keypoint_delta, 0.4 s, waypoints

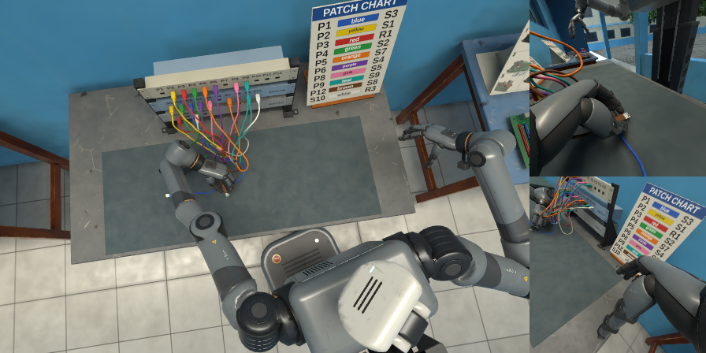R 481 972 298, -24 95 -18, -56 2 83, 96, tips 17 -13 122, 29 106 123, 6 107 125, -18 107 121. L -157 1176 208, 22 83 -51, -97 22 -5, 13, tips 18 -32 124, 25 -63 125, 6 -61 125, -13 -40 67. Base. Camera 1196, 0 98 21, 100 0 0

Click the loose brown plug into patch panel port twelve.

R500500501t500500500i500500500m500500500r500500500 L502503500513497500487503499t501483495i499507498m500509497r500500497 B500500500
